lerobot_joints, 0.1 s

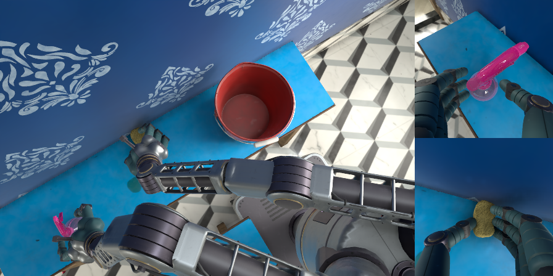R joints -43 107 3 36 117 -44 -19, 738 465 648, 51 -2 -86, 24 -96 16, 42, tips 0 -35 231, 37 29 233, 0 36 234, -37 36 234. L joints 26 65 -42 92 153 26 -43, 569 850 676, 39 46 -80, 77 -64 0, 86, tips 0 59 232, 37 -55 235, 0 -55 235, -37 -55 235. Torso joints 115. Camera 454 344 1996, 12 -8 -99, -51 -86 1
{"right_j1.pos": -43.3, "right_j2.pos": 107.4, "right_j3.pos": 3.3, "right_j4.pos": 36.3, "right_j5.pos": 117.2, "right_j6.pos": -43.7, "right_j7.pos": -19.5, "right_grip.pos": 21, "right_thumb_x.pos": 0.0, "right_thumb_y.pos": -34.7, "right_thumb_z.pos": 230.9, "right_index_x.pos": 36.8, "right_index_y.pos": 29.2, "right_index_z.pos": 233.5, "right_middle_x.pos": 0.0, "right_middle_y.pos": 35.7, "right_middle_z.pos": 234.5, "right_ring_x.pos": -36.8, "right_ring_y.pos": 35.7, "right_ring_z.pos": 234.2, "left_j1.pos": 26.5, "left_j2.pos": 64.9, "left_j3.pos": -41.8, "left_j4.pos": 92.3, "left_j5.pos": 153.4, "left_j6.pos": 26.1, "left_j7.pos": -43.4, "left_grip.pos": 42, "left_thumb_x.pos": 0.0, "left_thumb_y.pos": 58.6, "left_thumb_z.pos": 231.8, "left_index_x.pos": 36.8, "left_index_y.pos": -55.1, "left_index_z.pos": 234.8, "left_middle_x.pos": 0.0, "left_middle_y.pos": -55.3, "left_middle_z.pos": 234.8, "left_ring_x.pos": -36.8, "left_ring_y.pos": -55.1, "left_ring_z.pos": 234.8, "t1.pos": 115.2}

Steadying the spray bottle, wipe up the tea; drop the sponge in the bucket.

{"right_j1.pos": -43.1, "right_j2.pos": 107.5, "right_j3.pos": 3.0, "right_j4.pos": 36.7, "right_j5.pos": 117.0, "right_j6.pos": -42.7, "right_j7.pos": -18.6, "right_grip.pos": 13, "right_thumb_x.pos": 0.0, "right_thumb_y.pos": -29.4, "right_thumb_z.pos": 229.6, "right_index_x.pos": 36.9, "right_index_y.pos": 29.4, "right_index_z.pos": 233.5, "right_middle_x.pos": 0.0, "right_middle_y.pos": 30.1, "right_middle_z.pos": 233.5, "right_ring_x.pos": -36.9, "right_ring_y.pos": 28.8, "right_ring_z.pos": 233.2, "left_j1.pos": 26.5, "left_j2.pos": 64.9, "left_j3.pos": -41.8, "left_j4.pos": 92.3, "left_j5.pos": 153.4, "left_j6.pos": 26.1, "left_j7.pos": -43.4, "left_grip.pos": 38, "left_thumb_x.pos": 0.0, "left_thumb_y.pos": 53.6, "left_thumb_z.pos": 231.8, "left_index_x.pos": 36.9, "left_index_y.pos": -50.1, "left_index_z.pos": 234.8, "left_middle_x.pos": 0.0, "left_middle_y.pos": -50.3, "left_middle_z.pos": 234.8, "left_ring_x.pos": -36.9, "left_ring_y.pos": -50.1, "left_ring_z.pos": 234.8, "t1.pos": 115.0}
